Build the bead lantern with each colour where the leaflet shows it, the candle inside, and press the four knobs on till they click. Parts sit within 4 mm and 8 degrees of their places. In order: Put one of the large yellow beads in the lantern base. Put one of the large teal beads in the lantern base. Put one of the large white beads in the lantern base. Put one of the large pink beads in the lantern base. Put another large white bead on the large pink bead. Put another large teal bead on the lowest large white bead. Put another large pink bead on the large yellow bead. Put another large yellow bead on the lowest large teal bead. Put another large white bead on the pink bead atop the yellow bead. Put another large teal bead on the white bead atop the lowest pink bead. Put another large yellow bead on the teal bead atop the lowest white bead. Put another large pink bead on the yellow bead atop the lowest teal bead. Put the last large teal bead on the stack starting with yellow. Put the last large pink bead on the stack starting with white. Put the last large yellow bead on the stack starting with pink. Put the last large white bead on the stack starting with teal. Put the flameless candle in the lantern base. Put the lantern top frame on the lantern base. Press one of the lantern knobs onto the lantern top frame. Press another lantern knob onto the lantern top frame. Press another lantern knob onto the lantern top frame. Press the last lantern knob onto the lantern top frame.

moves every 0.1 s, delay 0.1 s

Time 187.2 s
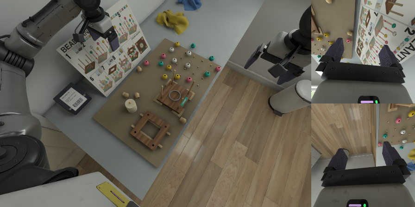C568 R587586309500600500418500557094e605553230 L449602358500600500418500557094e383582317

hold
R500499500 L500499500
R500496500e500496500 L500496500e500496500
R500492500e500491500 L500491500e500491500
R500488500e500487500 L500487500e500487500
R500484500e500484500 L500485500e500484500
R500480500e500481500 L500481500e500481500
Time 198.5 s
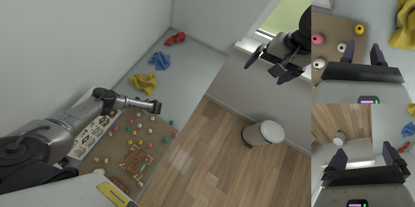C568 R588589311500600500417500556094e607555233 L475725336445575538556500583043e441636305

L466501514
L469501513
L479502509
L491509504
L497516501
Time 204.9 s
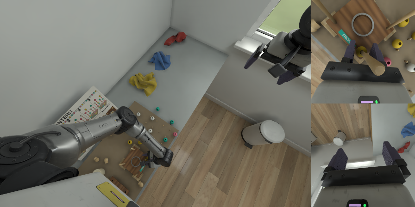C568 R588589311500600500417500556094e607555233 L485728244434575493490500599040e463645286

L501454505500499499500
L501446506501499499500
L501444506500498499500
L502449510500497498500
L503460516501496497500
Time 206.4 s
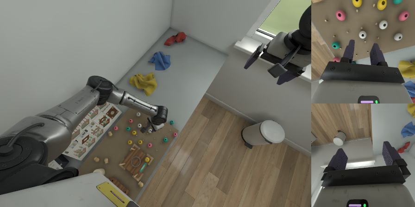C568 R587589311500600500417500556094e607555233 L496713296474595484448500585043e439627314

L512526553508486489500
L512526554508487489500
L512525551509488490500
L510522546509489492500
L508516534507491494500
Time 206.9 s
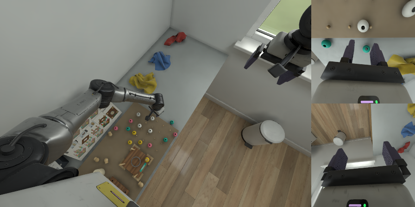C568 R587589311500600500417500556094e607555233 L502727324495600495428500570043e441629312

L505511522504494496500
L502506510
hold
L501500500501500500500
hold
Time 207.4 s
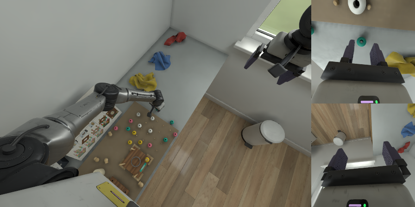C568 R587589311500600500417500556094e607555233 L503731333500600500424500564043e446632309

hold
hold
hold
L500509498
L500518497
L501521497
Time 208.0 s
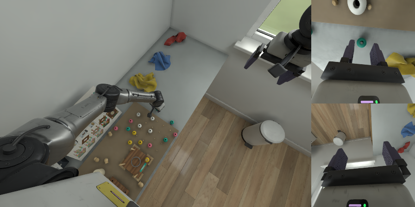C568 R587589311500600500417500556094e607555233 L503734332500600500423500564043e447632308

L501519500500500500479
L500514500
L499508500
L499503501
hold
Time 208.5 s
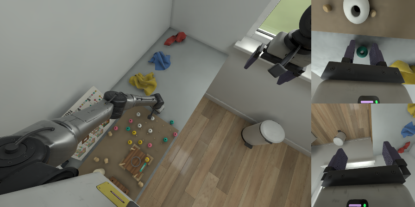C568 R587589311500600500417500556094e607555233 L503741332500600500423500564031e455637302

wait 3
L500500500500500500493
L500500500500500500504
hold
hold
L501491500
L500481499e481488518
L496470493499502501500e471482524
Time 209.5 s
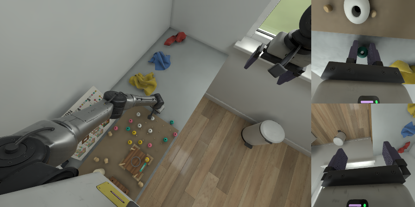C568 R588589311500600500417500556094e607555233 L504739332500600500423500564027e451635305

L493464480497505502500e466481523
L489467464495509504500e469484517
L485475451493512506500e476490511
L483480443492513508500e482494506
L482481441492514509500e488497503
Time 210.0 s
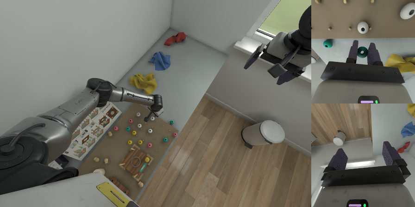C568 R587589311500600500417500556094e607556233 L498723314493600493434500575027e435628314

L482481441492515509500e493498501
L482482441493515509500e498500499
L481482441493515510500e502503498
L481482440494515510500e507506496
L481481440495515510500e511508494
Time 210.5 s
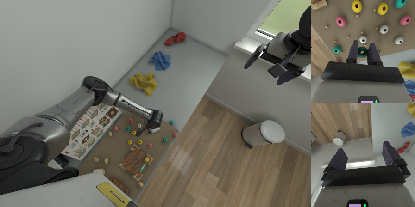C568 R588589311500600500417500556094e607555233 L490713286475596486454501589027e434627314

L482481441495515511500e515510491
L482482442495514511500e519513487
L482482441496515511500e523516483
L481484441497515511500e526519478
L482487441498515512500e528521473
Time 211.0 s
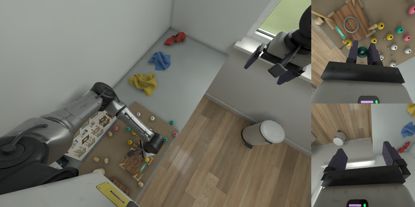C568 R587589311500600500417500556094e607555233 L478702251452587489483503598027e445635306

L482489444499515511500e529522468
L484490448499514510500e527520467
L488493461499510508500e525512475
L493496476499506505500e524503486
L497498490500503503500e515500495
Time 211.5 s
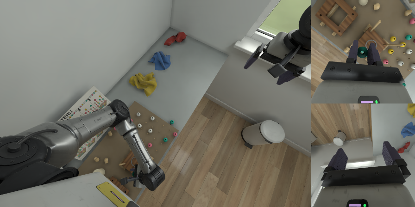C568 R588589311500600500417500556094e607555233 L470697224436577501506504600027e459643292

L499499497
hold
hold
L500503501
L499506501
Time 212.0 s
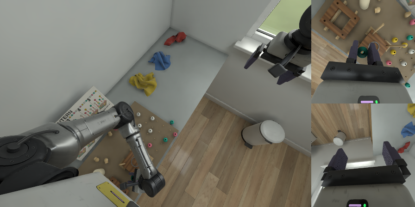C568 R588589311500600500417500556094e607555233 L470696223435576502508504600027e461643291

L499506501
L500505500
L501507500
L500510500
L500516500
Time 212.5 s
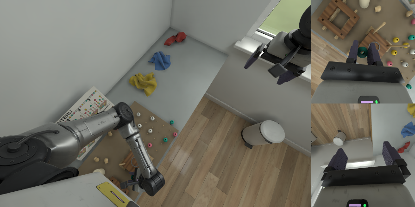C568 R587589311500600500417500556094e607555233 L470700223435576502508504600027e460644290

L500523500
L500533500
L500542500
L500545500
L501543500e502508482
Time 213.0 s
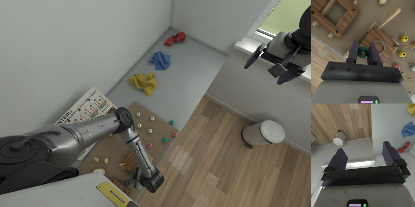C568 R587589311500600500417500556094e607555233 L470715223435576502508504600027e459647285

L500532500e503505486
L500520500500500499513
L500511500
L501506500
hold
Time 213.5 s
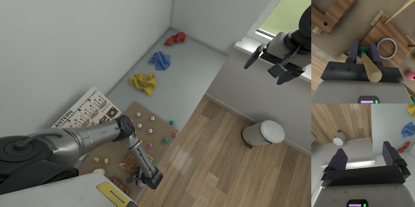C568 R587589311500600500417500556094e607555233 L470730223435576502508504600031e460650278

hold
L500500500
hold
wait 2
L500490501500500500503
L500479502
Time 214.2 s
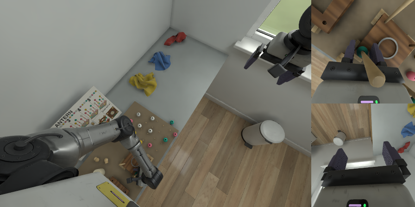C568 R588589311500600500417500556094e607555233 L470731223435576502508504600040e460651278

L500463504
L499449504e499487526
L499441505e500484528
L500440507e500484526
L499447513e498484525
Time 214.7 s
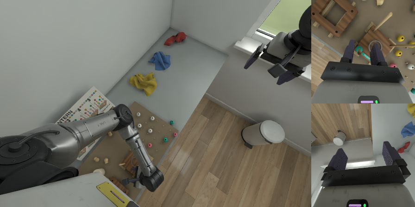C568 R588589311500600500417500556094e607555233 L470706225436577502508504600043e459645289

L498459522e496483526
L498480536501500501500
L498499549
L498510557
L498515560501500501500
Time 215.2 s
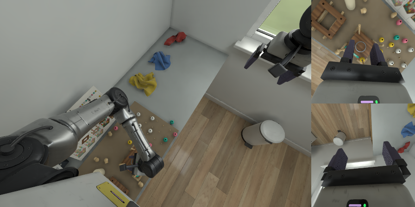C568 R587589311500600500417500556094e607555233 L469693244435576503508503600043e454634304

L498518561
L498520560501500501500
L498523559
L498525557501500500500e492487510
L498526557
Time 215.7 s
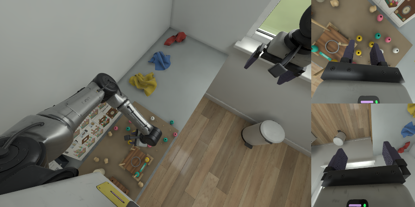C568 R587589311500600500417500556094e607555233 L468704277434575503507502600043e444624315

L499528557501500500500
L498529556
L499528555501500500500
L499527554
L499525549501501500500
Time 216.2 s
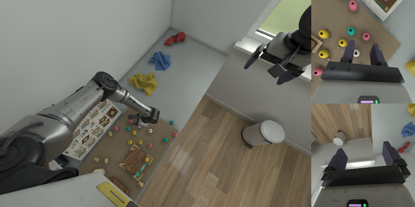C568 R587589311500600500417500556094e607555233 L466719308433574504507501600043e444623316

L499519537
L500512523
L500506510
hold
hold
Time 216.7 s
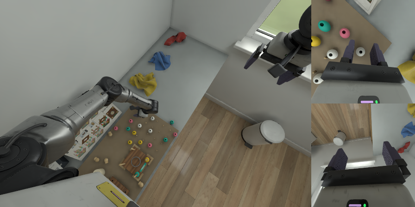C568 R587589311500600500417500556094e607555233 L466727322433574505507500600043e448627313

hold
L501508499
L501516499e511509490
L501518498
L500516500501500500479
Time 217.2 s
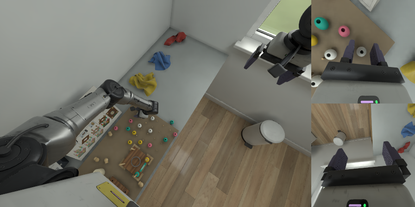C568 R588589311500600500417500556094e607555233 L466731322433574505508500600043e451629311

L500512500
L500507499
L500503500
hold
hold
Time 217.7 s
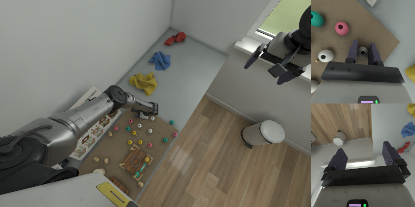C568 R587589311500600500417500556094e607555233 L466736322433574505508499600029e454633306

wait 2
L500491500500500500490
L500481498500499500500
L497471490500493500500
L495466476499486500500
L491468461499478500500e471483517
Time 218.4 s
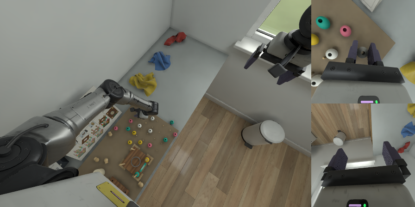C568 R588589311500600500417500556094e607555233 L466728320433575503504499600029e448628312

L489474448499471500500e468489510
L488478440499467501500e464495504
L488479438499465501500e460498500
L489479438499465500500e457498498
L489479439499464500500e456498495
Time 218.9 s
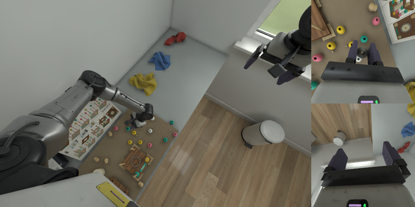C568 R588589311500600500417500556094e607555233 L460714293441575469453499588029e430622317

L490479439499464500500
L490480439499465500500
L491482439499465500500
L491484439499464500500
L491487441499465500500
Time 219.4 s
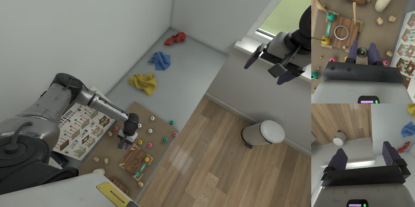C568 R588589311500600500417500556094e607555233 L455702260472575440409500542029e406621312

L492491446499468500500
L495495460499475499500
L497497474500484499500e484500488
L498499488500492500500
hold
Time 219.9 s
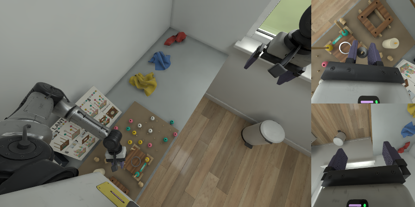C568 R587589311500600500417500556094e607555233 L452698236505575434400500492028e389621302

hold
hold
L500502499
L500504499
L500507499
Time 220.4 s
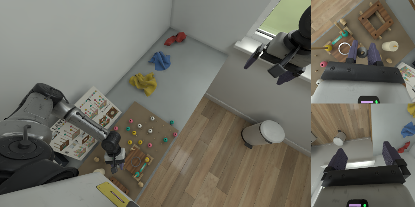C568 R588589311500600500417500556094e607555233 L452699234507574433400500490028e389622301

L500510500
L500517500
L500524500
L500533500
L500541500
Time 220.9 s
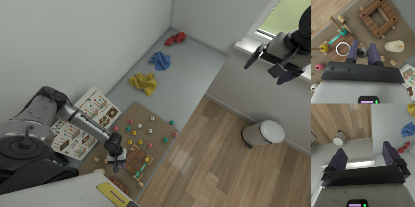C568 R587589311500600500417500556094e607555233 L452708234507574433400500490028e391625300

L500545500
L500544500e519520491
L500533501
L501520501501500500511
L500511500
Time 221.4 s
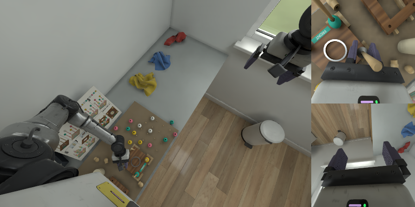C568 R587589311500600500417500556094e607555233 L452729234507574433400500490028e400636294

L500506500
hold
hold
L500500500
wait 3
L500491500500500500503
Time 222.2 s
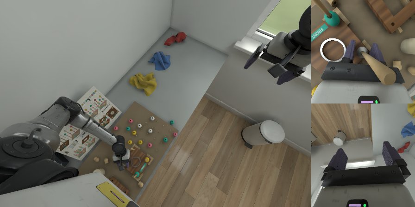C568 R588589311500600500417500556094e607555233 L452731234507575434400500490040e401637294

L501479501
L502464502500499500500
L503451502
L503442502500498500500
L505440503e482473514
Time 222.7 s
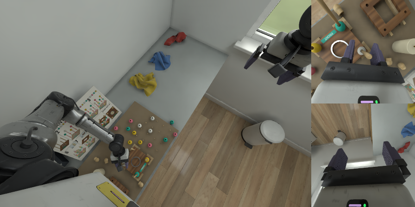C568 R588589311500600500417500556094e607555233 L453716235507575434401500489043e395630298

L510447505499497500500e489477513
L517460508499494500500e495485510
L528481515499490500500
L540502522500486500500
L549516526500484500500
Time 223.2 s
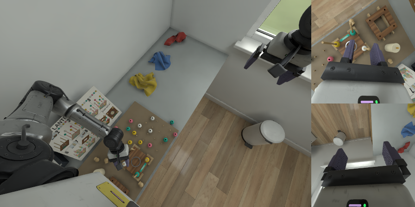C568 R587589311500600500417500556094e607555233 L460693239514574435402500479043e390620304

L552521528500483500500
L553523530500482499500
L552524530500482499500e529518498
L552524529500482500500e531518497
L552524530500481500500e532519494
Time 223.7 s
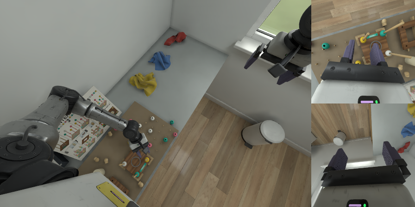C568 R587589311500600500417500556094e607555233 L491705256536574443416500446043e408632303

L552524530500481500500
L551524530501482500500
L552524531501482500500
L551524531501482500500
L549522529501482500500e541514488
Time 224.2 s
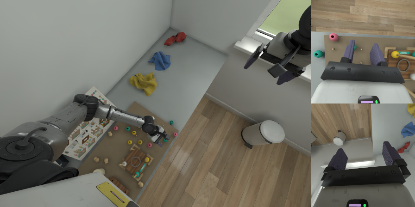C568 R587589311500600500417500556094e607555233 L517717271551574457436499423043e423641299

L545521527501483500500e541511488
L534516521501487500500
L521511513501492500500
L509506507
hold
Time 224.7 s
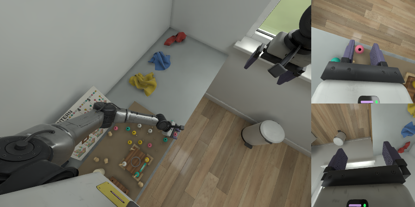C568 R587589311500600500417500556094e607555233 L538726284561574472459500409043e443646292

hold
hold
hold
hold
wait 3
L500508499
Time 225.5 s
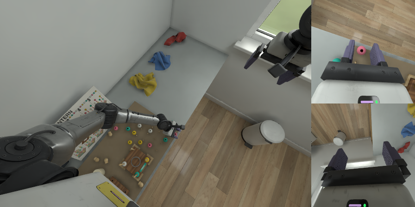C568 R587589311500600500417500556094e607555233 L538727284561574473459500409043e443646292

L501516498
L501518498
L501516500500499500479
L500512500
L500507499
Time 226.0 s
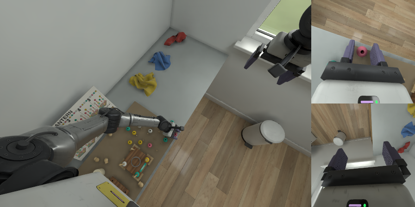C568 R588589311500600500417500556094e607555233 L538735284561574473459500409043e447649286

L500503500
L500501501
hold
hold
hold
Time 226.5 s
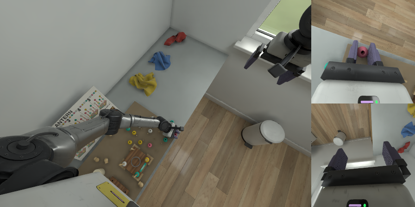C568 R587589311500600500417500556094e607555233 L538736284561574473459500409027e448649286

L500500500500500500493
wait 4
L501500500
hold
hold
L500491500
L498481500500501500500
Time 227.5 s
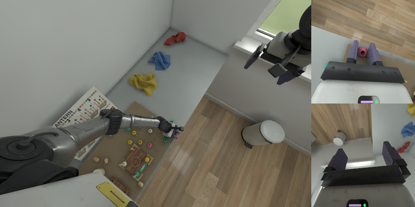C568 R588589311500600500417500556094e607555233 L539735284561574473459500409027e447649287

L492471498500503500500e479488523
L484464493500505500500e470485526
L471465489500508500500e462485523
L459470484499512500500e457485519
L451473480499514500500e455483516
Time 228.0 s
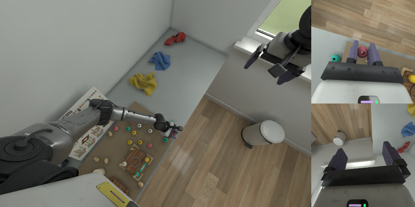C568 R588589311500600500417500556094e607555233 L529719280558575468451501413027e430641299

L448475479499515500500e456481514
L447476479499515500500e459479512
L448476479499515500500e461478511
L447476479499516500500e462476509
L447476479499516500500e464475507
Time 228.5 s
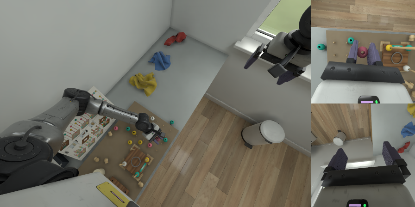C568 R588589311500600500417500556094e607555233 L504706270549575454431500427027e411632304

L447477479500516500500e465474505
L448479480500515500500e467475503
L452488482499514500500
L459498484499512500500
L472506489499508500500
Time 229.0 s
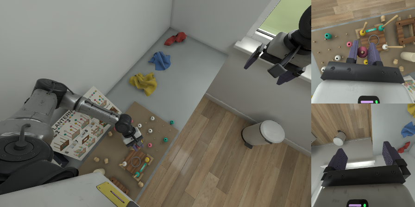C568 R587589311500600500417500556094e607555233 L476695260534575443414500449027e393619306

L484510494500505500500
L493507498
hold
hold
hold
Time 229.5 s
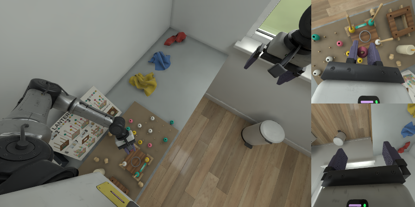C568 R587589311500600500417500556094e607555233 L467698256530574440410501456027e389618305

L501501499
L501503499
L500506499
L499510500
L500517500
L500524500
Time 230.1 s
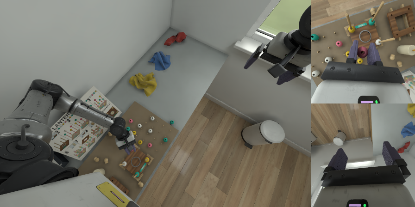C568 R587589311500600500417500556094e607555233 L467702256530574440410501456027e391621304

L500533500
L500541500
L501545500
L500544500e519522489
L500533500
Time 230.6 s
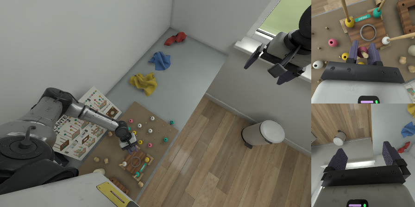C568 R587589311500600500417500556094e607555233 L468722256530574440410500456027e399632298

L500520501500500501513
L499511501
L500506500
L500503500
hold
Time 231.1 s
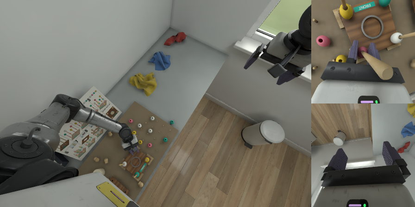C568 R587589311500600500417500556094e607555233 L468731256529574439410500457027e402635296

hold
hold
hold
hold
L500492501500500500503
L501482503
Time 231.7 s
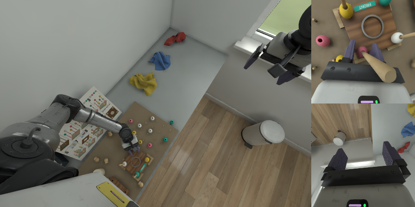C568 R588589311500600500417500556094e607555233 L468730256529574439410500456040e401635297

L501467505
L503454505500499500500
L503446506
L504445507500499499500
L506451510500498500500e487474514
